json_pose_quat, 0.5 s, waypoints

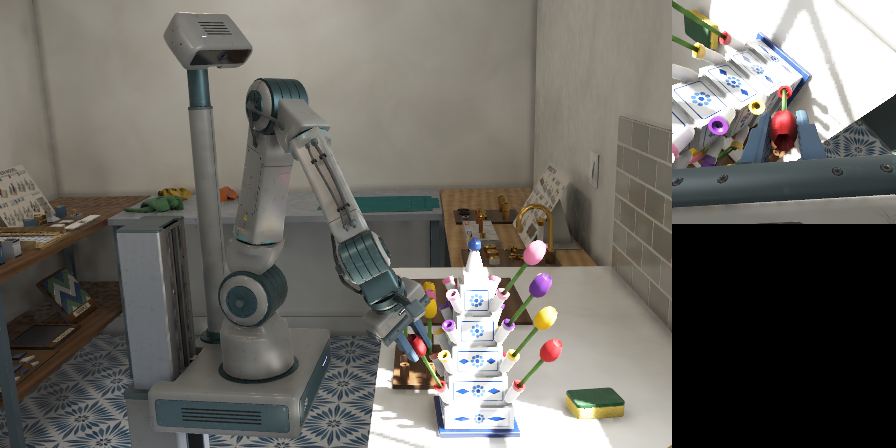R 398 -141 1112, 35 40 -85, -62 -58 -53, 25. Base. Camera 477 -1297 1608, -18 96 -23, 98 17 -4
{"arm": {"position": [0.398, -0.141, 1.112], "rotation": [0.262, -0.885, 0.376, -0.086], "gripper": 0.025}, "base": [0.000, 0.000, 0.000]}

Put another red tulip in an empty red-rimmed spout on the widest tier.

{"arm": {"position": [0.400, -0.139, 1.106], "rotation": [0.262, -0.884, 0.377, -0.086], "gripper": 0.023}}
